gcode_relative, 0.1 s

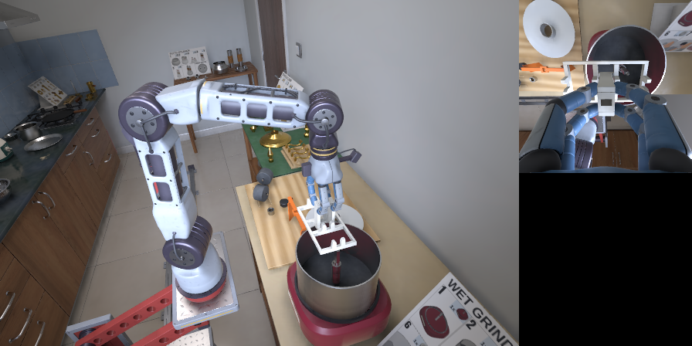R 665 -148 367, 1 0 -100, -1 -100 0, 17, tips 18 -15 146, 18 18 146, -18 17 146, -18 -16 146. Base. Camera 419 -671 870, 14 81 -56, 96 -25 -12

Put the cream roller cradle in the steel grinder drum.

G91 G1 X2.7 Y-12.5 Z-0.6 A-0.3 B-0.1 C0.2 S2.2
